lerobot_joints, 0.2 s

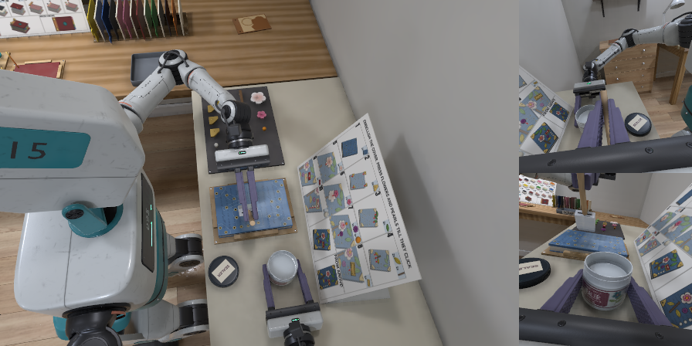R joints 74 64 -93 100 -21 49 -95, 443 -103 17, 2 95 -31, 100 -2 0, 78. L joints 82 58 -72 122 -50 42 -41, 375 -1 169, -1 -93 -37, -100 1 -1, 11. Torso joints 207. Base. Camera 319 -290 898, 12 48 -87, 98 -18 3
{"right_j1.pos": 74.0, "right_j2.pos": 63.8, "right_j3.pos": -92.6, "right_j4.pos": 100.3, "right_j5.pos": -20.7, "right_j6.pos": 48.6, "right_j7.pos": -95.1, "right_grip.pos": 61, "left_j1.pos": 81.6, "left_j2.pos": 58.0, "left_j3.pos": -71.7, "left_j4.pos": 122.5, "left_j5.pos": -49.9, "left_j6.pos": 42.1, "left_j7.pos": -40.7, "left_grip.pos": 8, "t1.pos": 206.7, "forward.pos": 0.0, "left.pos": 0.0, "turn_left.pos": 0.0}

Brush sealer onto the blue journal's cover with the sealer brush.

{"right_j1.pos": 74.2, "right_j2.pos": 63.8, "right_j3.pos": -92.8, "right_j4.pos": 100.4, "right_j5.pos": -20.9, "right_j6.pos": 48.5, "right_j7.pos": -94.8, "right_grip.pos": 54, "left_j1.pos": 78.7, "left_j2.pos": 69.4, "left_j3.pos": -68.1, "left_j4.pos": 126.2, "left_j5.pos": -44.5, "left_j6.pos": 50.1, "left_j7.pos": -46.6, "left_grip.pos": 0, "t1.pos": 206.7, "forward.pos": 0.0, "left.pos": 0.0, "turn_left.pos": 0.0}
